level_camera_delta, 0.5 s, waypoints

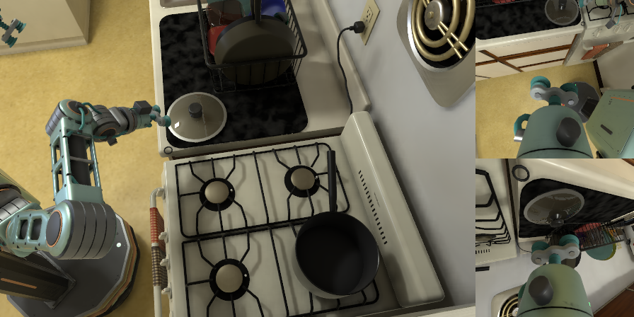R -219 782 548, 58 61 54, -68 0 74, 40. L -574 628 695, 55 83 -5, -25 11 -96, 40. Camera 911, -1 88 47, 100 1 0

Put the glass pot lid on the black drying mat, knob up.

R498493498501500498500 L500500500
